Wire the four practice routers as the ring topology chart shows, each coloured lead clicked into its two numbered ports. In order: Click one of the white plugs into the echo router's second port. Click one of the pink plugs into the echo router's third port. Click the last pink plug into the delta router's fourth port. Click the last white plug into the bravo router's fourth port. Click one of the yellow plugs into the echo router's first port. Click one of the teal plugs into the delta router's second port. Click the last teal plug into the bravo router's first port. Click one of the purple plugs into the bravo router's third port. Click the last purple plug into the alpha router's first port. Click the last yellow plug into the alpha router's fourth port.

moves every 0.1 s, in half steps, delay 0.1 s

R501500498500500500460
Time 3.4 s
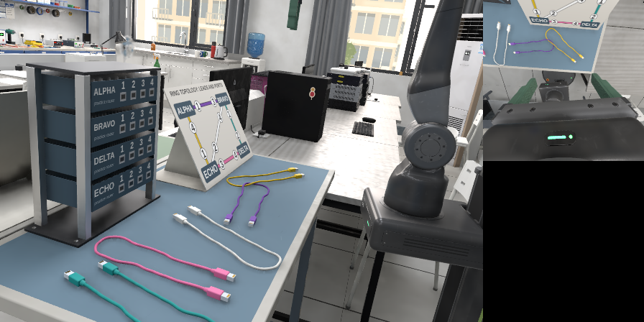C517 R534490543500600500518500598110e615444500

R498508492503502499460
R491520480505504499460
R478540463511508497500
R466562444516514496460
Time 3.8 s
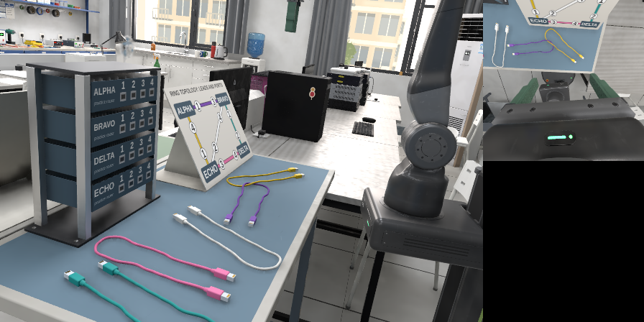C517 R533493540501600503520497598093e615444499

R457578432519516495460
R455584428522514499463
R453584427524512503500
R454582425522512506500
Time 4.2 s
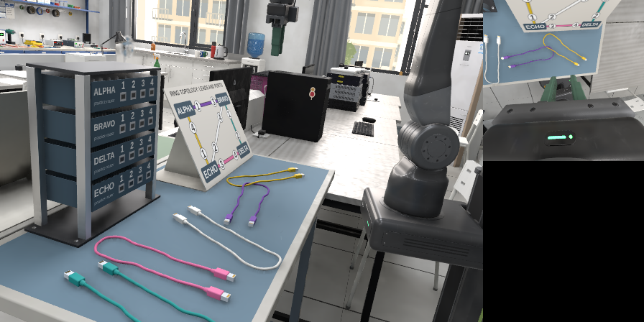C517 R523510526504598518531481593027e611444497

R451584426523512509500
R450584428521510512500
R451584426518508516500
R451584426517508518500
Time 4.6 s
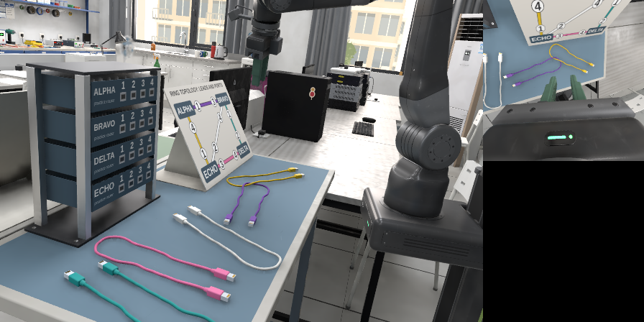C517 R512529509500594534540469586027e601446492

R450584425515506521500
R447584426513506522500
R450582425509506524500
R448584424505506526500
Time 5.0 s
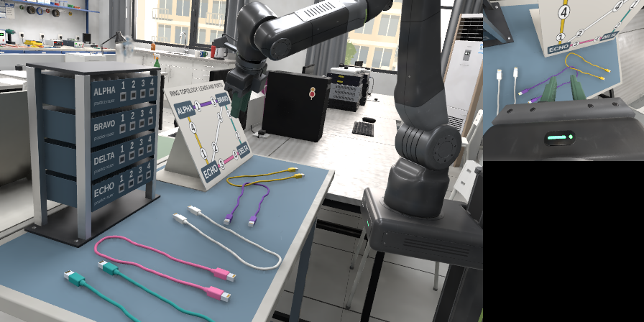C517 R501547493489588546549465580027e588451483

R448584424501504526500
R448584424498504527500
R446584423493504526500
R447584421491504527500
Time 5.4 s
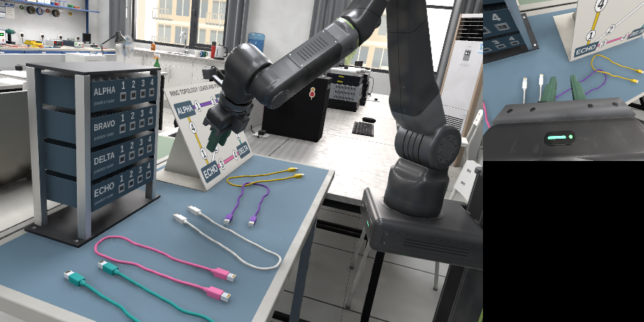C517 R489566476474584547558474577027e575459471

R448582424486506527500
R451578426483506525500
R457564439485504521500
R471544459488502516500
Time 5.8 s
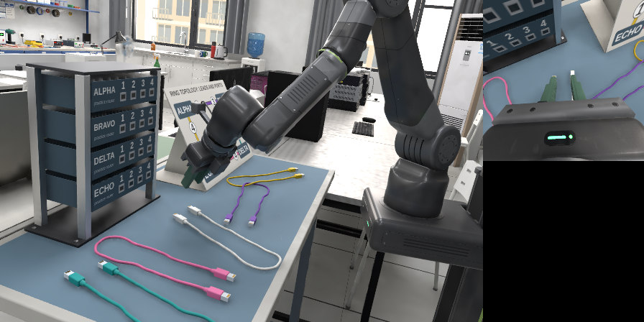C517 R478583459461582541564493576027e564471460

R485522479492502509500
R494506494
hold
R501498503
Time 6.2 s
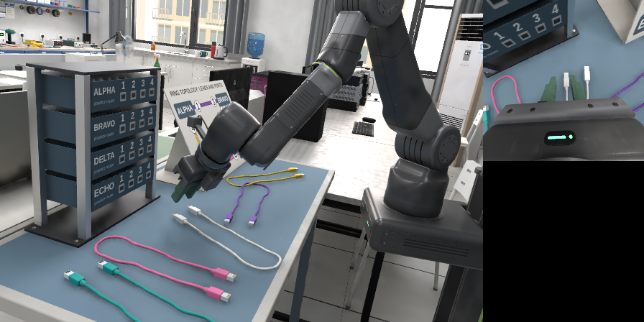C517 R475588454457582538566499576027e560476456

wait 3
R504496505
hold
R502496504
hold
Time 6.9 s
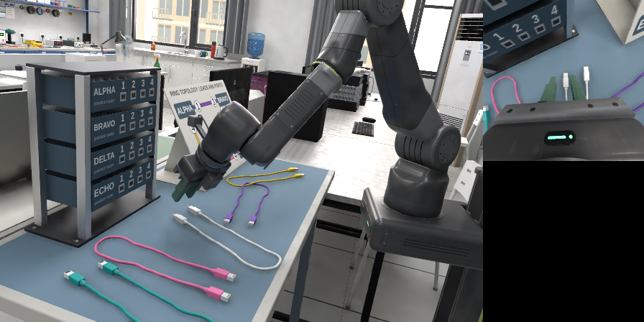C517 R475588455457582538565500576027e560475457

hold
R503508502
R504520500499502502500
R506532501499506502500
R506542501500506500500
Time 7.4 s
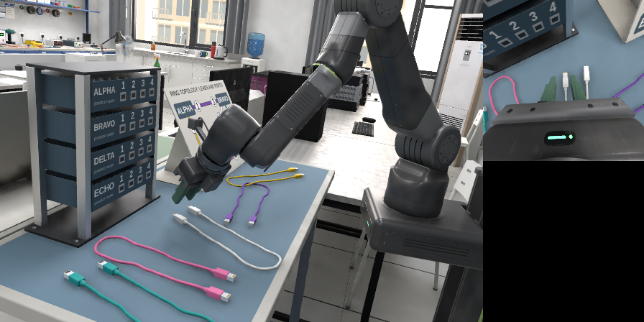C517 R475590455457582538566500575027e559476456

R506544501500504500500
R504538500
R503526502498502499500
R503516502
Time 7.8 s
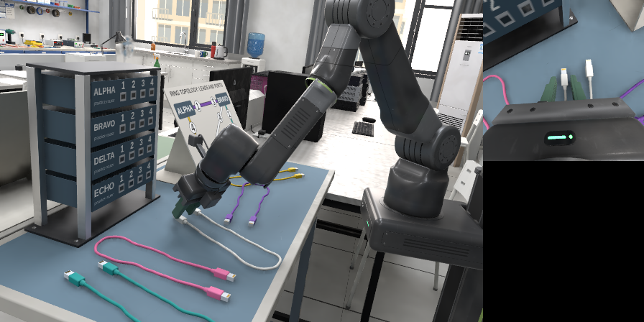C517 R476599455458582539568500573027e555481454

hold
R502500501
hold
R502498501499500502473
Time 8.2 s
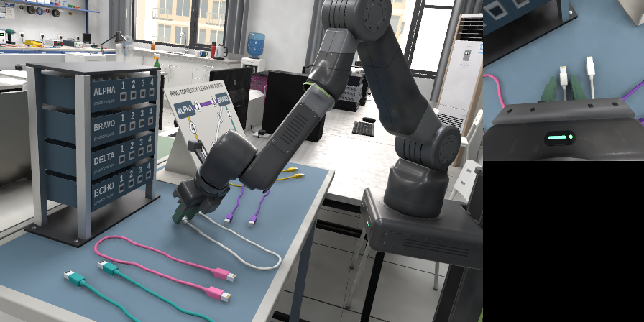C517 R476602455459582539569500572027e554483453

hold
hold
hold
hold
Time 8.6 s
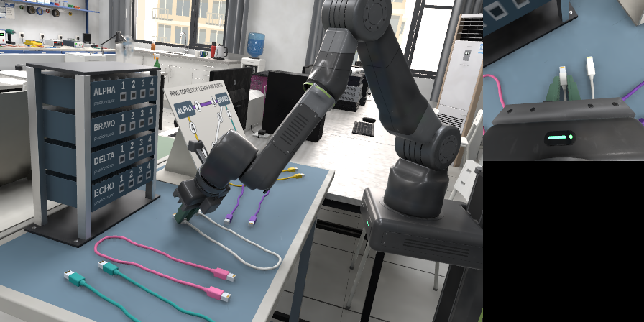C517 R476602455458582539569501572013e554483453

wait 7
R502488501
R502474501
R499454497500496500500
R496436495501490498500
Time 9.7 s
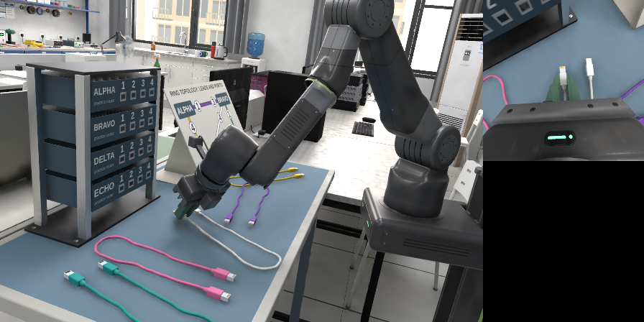C517 R476598455458582539569501573013e555481454

R485416491501480498500
R474406484498470499500
R467404478498462499500
R465410477499460502500
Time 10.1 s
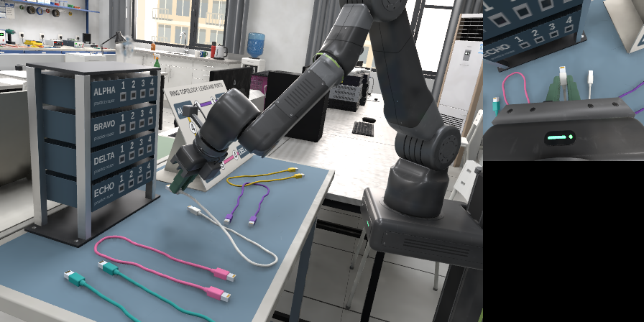C517 R472580452453583530555500584013e562473458

R474432482499468502500
R486458489501478503500
R493478496
R500492500500496500500
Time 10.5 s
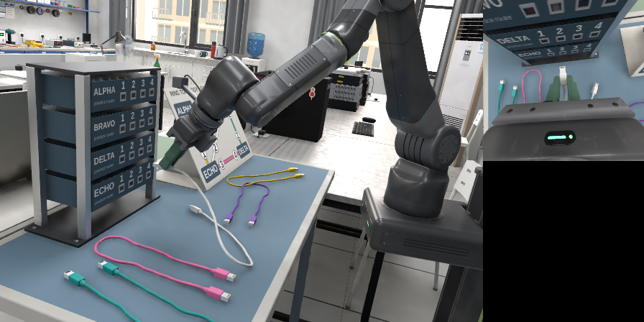C517 R467568448446582520536501593013e567467463

hold
hold
hold
hold
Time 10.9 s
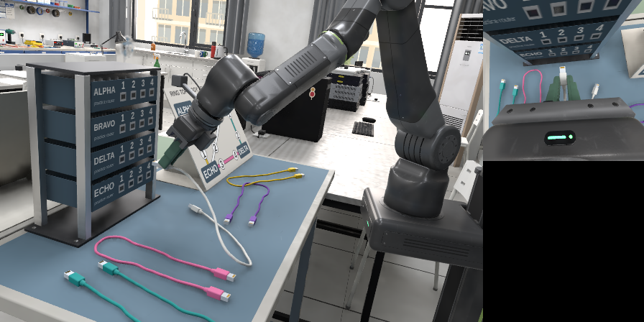C517 R466568448447582519535501594013e568467463

R494508506
R485522510
R475540515500502500500
R465552519
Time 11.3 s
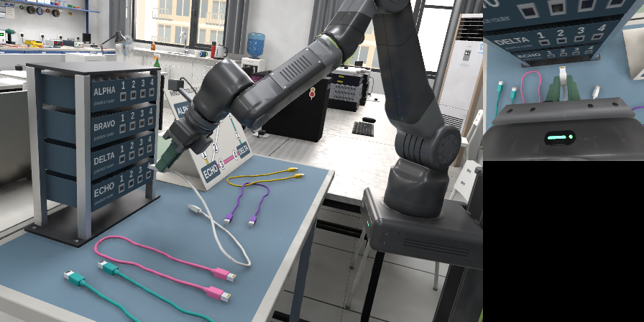C517 R464571449447582520535500594013e565468463

R464552518497502501500
R469544516
R479528511
R490514508
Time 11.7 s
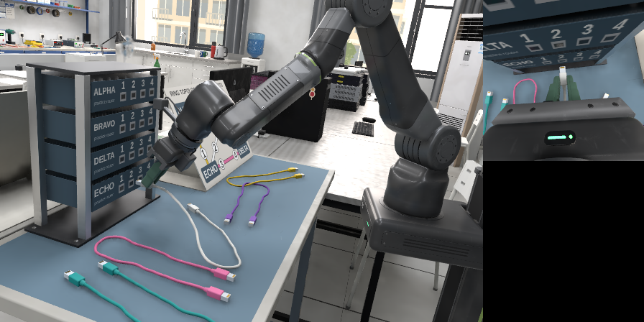C517 R456582452447583520537501593013e557476462

R497504505
hold
hold
hold
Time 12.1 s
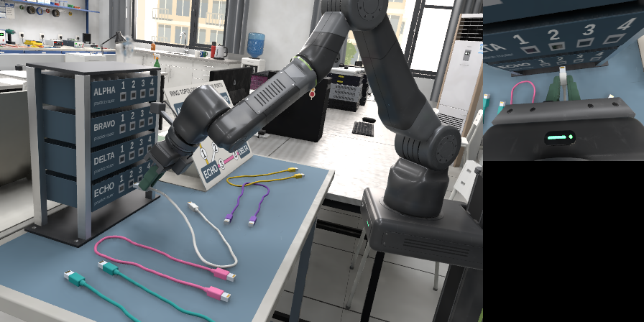C517 R455583453447583519536501593013e555478462

hold
R502496501502500501500
R499496502503498499500
R496498502504498498500
R494498506
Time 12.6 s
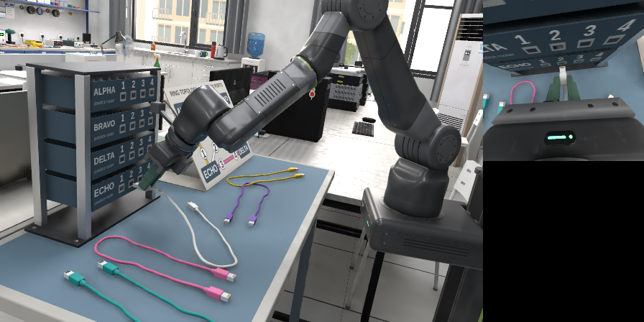C517 R455583453447582520536500593013e554478462

R494498506
R492496505
R491498504
R492498505
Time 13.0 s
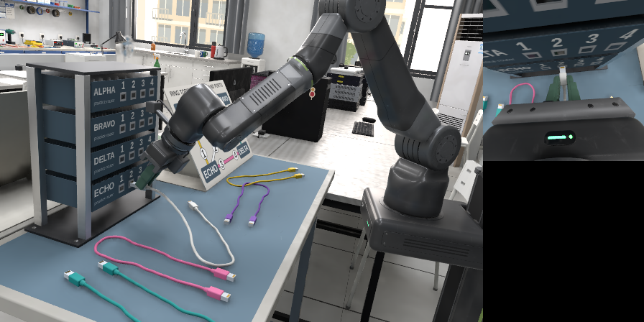C517 R453583454448583521536499593013e553479462

R491498506
R489498507
R487498506
R487498506
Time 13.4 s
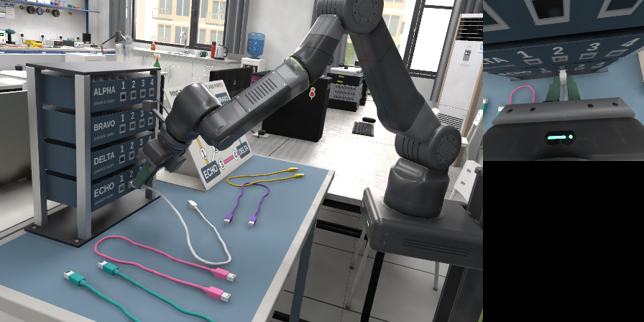C517 R451583454448583521536499593013e552480462

R484498507
R483498508
R484498507
R484500507500500504500
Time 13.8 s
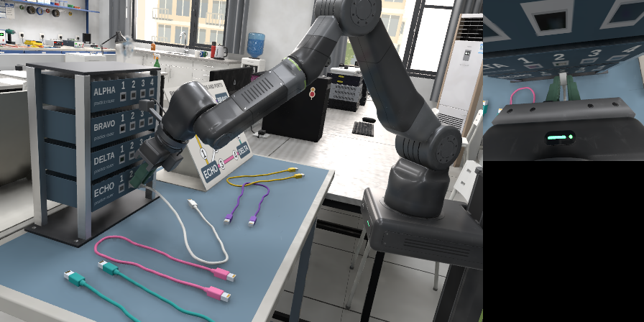C517 R450583455449583521536499593013e551481462

hold
hold
R496498502
R503496499
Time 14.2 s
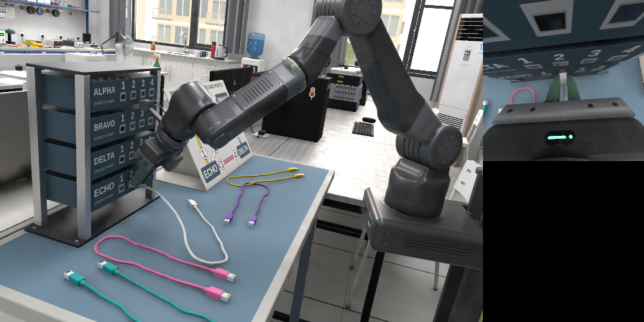C517 R450583455449583521536499593013e551481462

R505496499
hold
hold
R503496502500500500515
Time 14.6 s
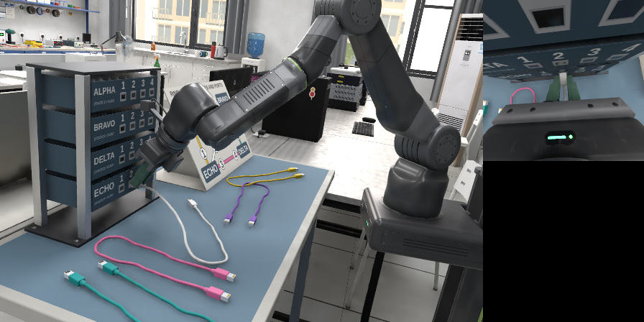C517 R450583455447583521536499593013e552480462

R503496502500500500510
hold
hold
hold
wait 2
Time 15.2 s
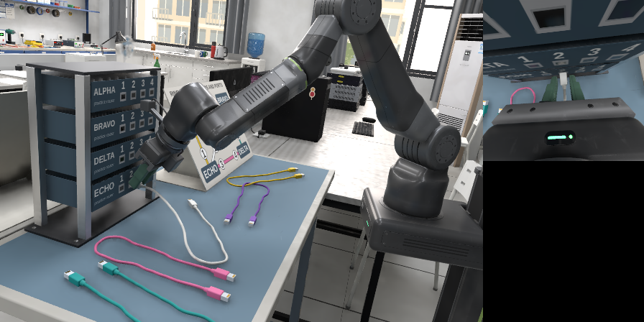C517 R450583455447583521536499593023e552480462

R502498501
hold
R502498501
R502496501
R503494502
R513482498
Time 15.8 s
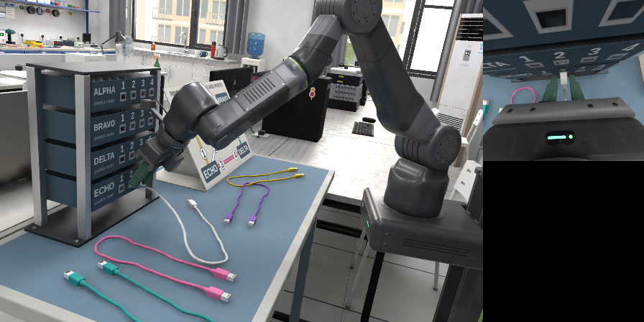C517 R450582455448583521536499593023e552480462

R526466492
R542454485500498500500
R552446480504496498500
R554456477508488491504
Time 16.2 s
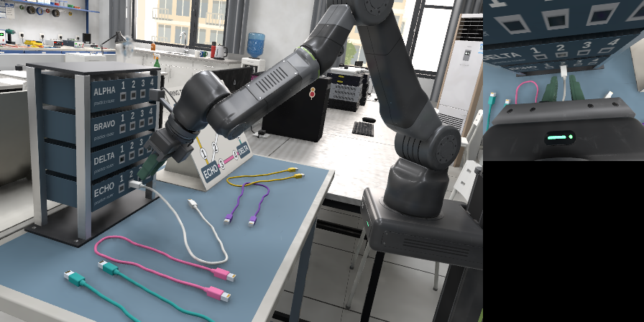C517 R457575452447583520535499594023e557475463

R547478472515474483500
R538500469522462476500
R532514466525454471500
R531520468522448467500
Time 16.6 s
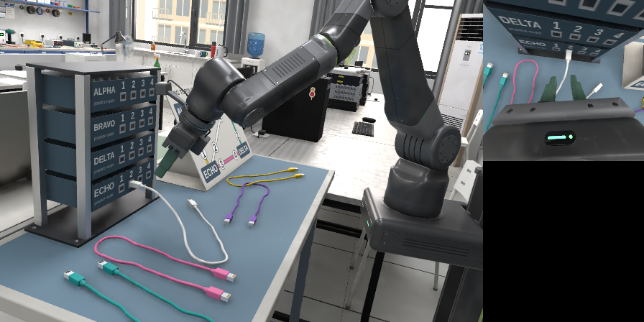C517 R466572445455587521512483598027e564470461

R533520469520446468500
R534518467517446468500
R533518464515444467500
R532516463511440467500
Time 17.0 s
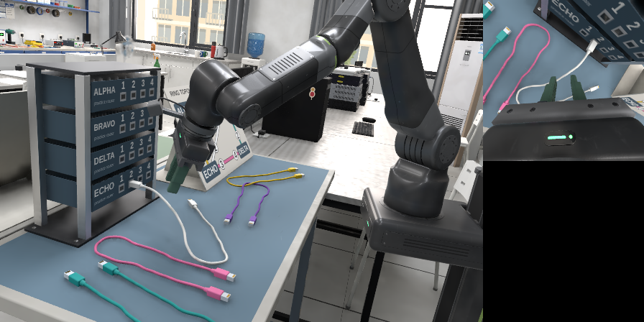C517 R472576438469593518468472590027e563473457

R533514464506438466500
R533512464504438467500
R533512464500438469500
R534510462497436470500
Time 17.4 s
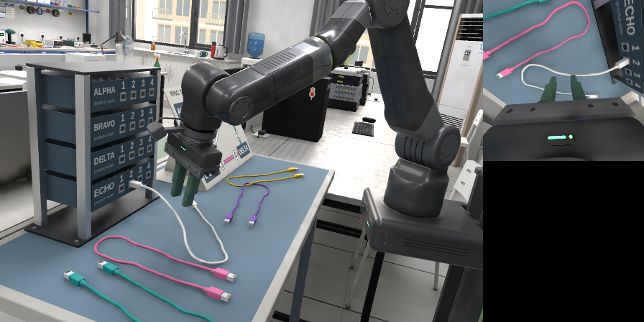C517 R479580429486598512425481564027e562476453

R534506462492432471500
R536504461489432472500
R534504462485432475500
R534506462481430474500
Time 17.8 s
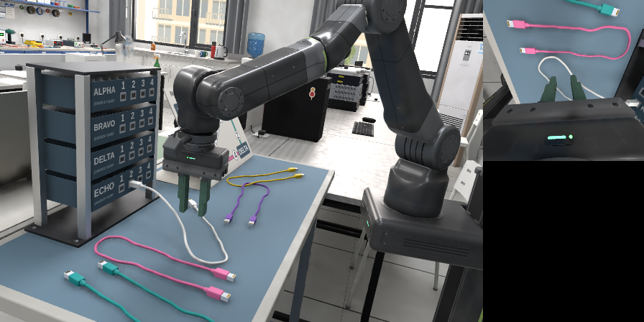C517 R486582421503600503402503520027e560478451

R533510464478430475500
R531516468474432477500
R530522469471432478500
R528526470467432478500
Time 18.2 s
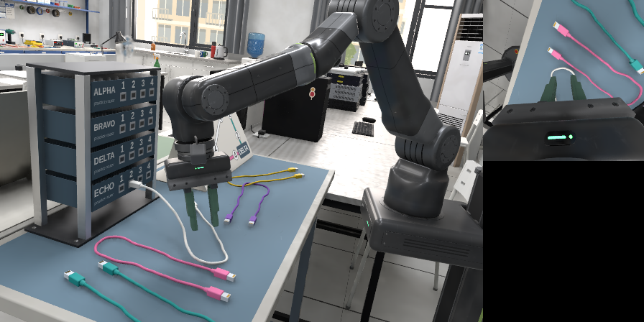C517 R493585413522597492408519467027e556483450

R527528472463432480500
R528528473459434482500
R528526473455438485500
R522522479461448488500
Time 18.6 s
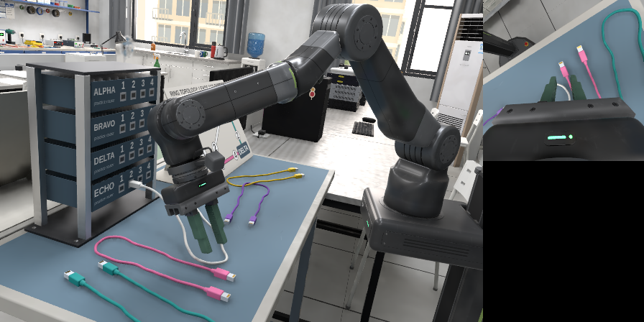C517 R499591406543589482439514422027e550492448

R516514486470464491500
R510506492483480494500
R505500499492492498500
hold
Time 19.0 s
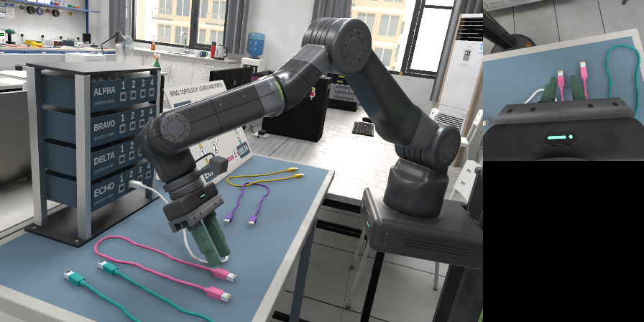C517 R501594403553582477460500408027e546498447

hold
hold
R504506505
R505516510
R504526512
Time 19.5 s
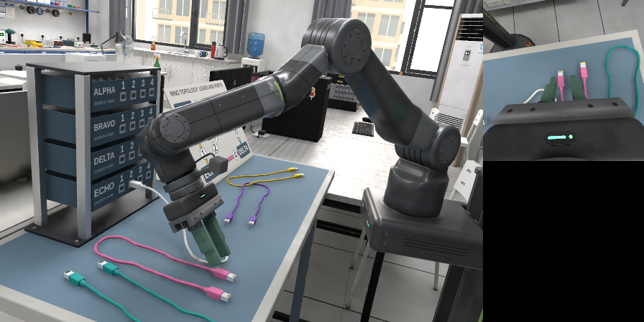C517 R501595403553582477460500408027e546499447

R504530509
R504524505
R503514502
hold
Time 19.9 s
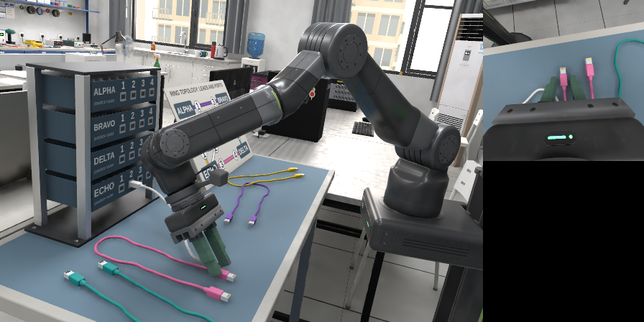C517 R502601405553582477460500408027e544501447

R502500501
R502498501500498500473
hold
hold
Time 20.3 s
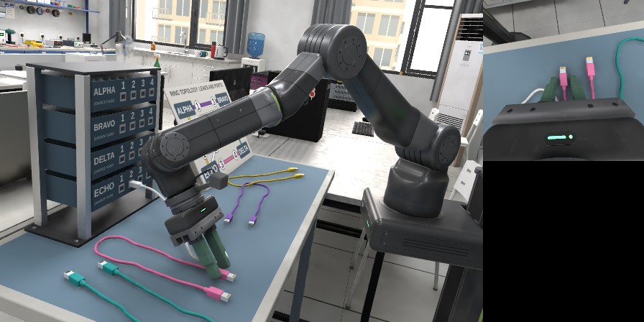C517 R502602405553582477460500408027e544502446

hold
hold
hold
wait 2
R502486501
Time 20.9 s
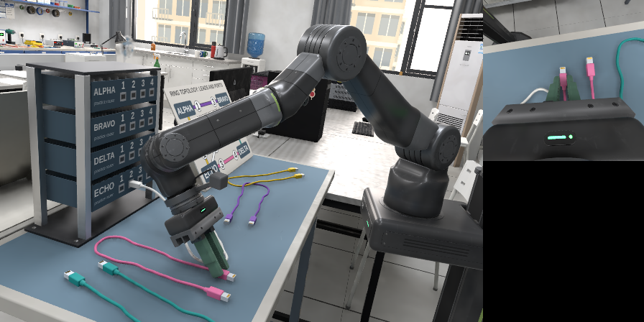C517 R502602405553582478461500408013e544502446

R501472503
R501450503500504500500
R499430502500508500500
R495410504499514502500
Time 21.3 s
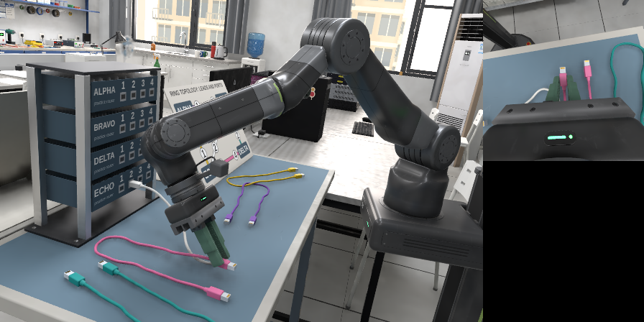C517 R502594405552582477459500409014e545498447

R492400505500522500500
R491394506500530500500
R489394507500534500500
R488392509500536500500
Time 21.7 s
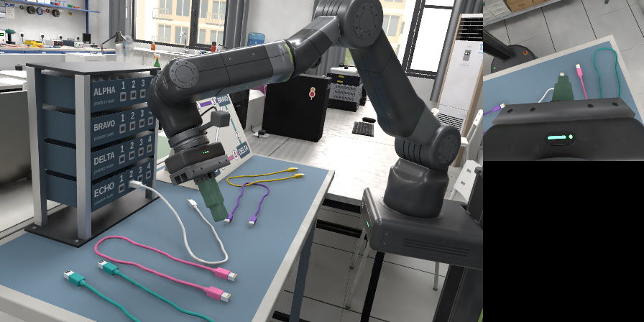C517 R499573406547582468443500418000e551486453

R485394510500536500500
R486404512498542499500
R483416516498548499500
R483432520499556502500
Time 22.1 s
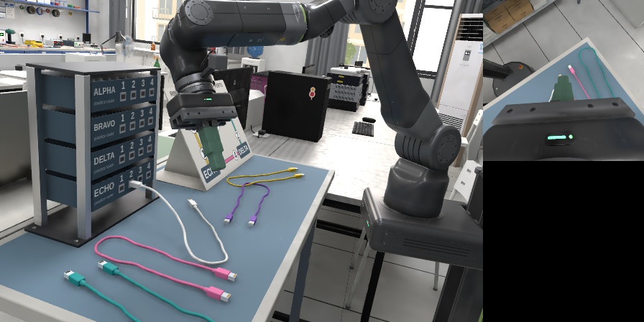C517 R496552408535582455421500439000e559474462

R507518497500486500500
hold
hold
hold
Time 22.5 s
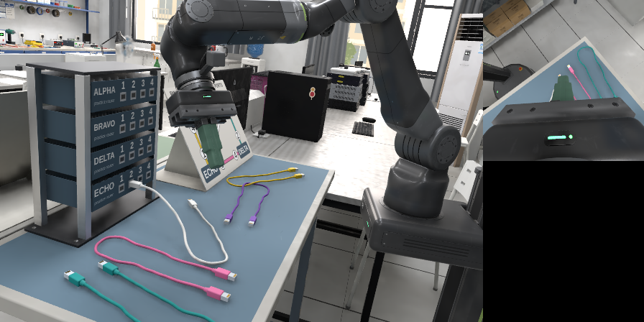C517 R495553408536582455421501438000e559474462

hold
R507516500500494500527
R510536499500488500500
R514564497502480501500
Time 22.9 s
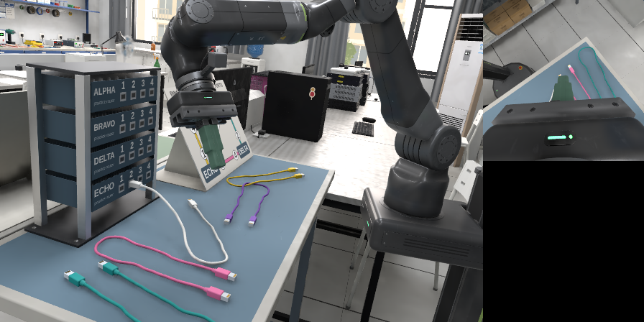C517 R496555408537582456423500436000e559474462

R519588495502470501500
R522604495502464501500
R521606496500462500500
R521604496497464501500
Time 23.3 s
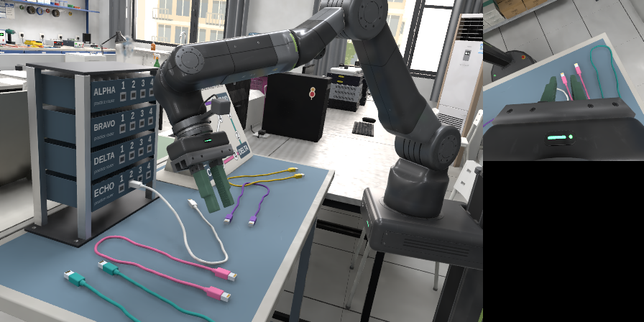C517 R500574407546583467440501420027e553482456

R521596496497466501500
R517572499500474500500
R513544498500484500500
R506520501499492502500
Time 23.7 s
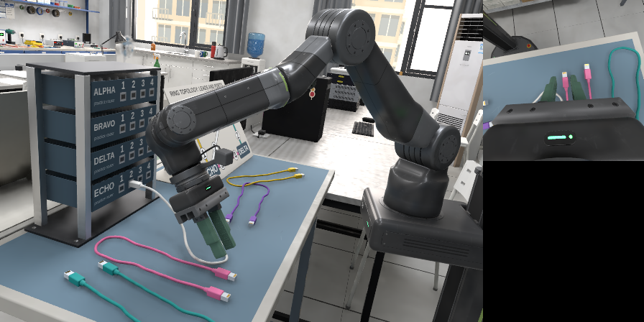C517 R503593406552582477459500409027e547494449

hold
R502498501500500500500
hold
R502500501
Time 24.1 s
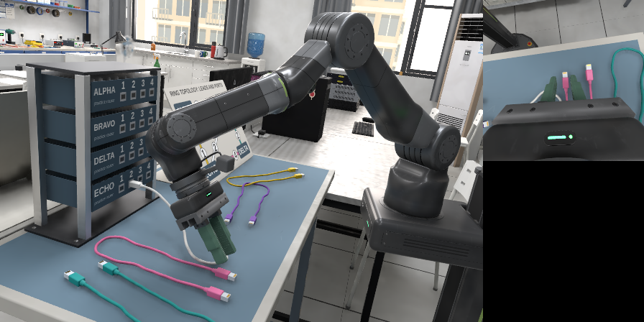C517 R504594406553582478461500408027e547496448

R499506502
R496514500
R496524500
R498530499
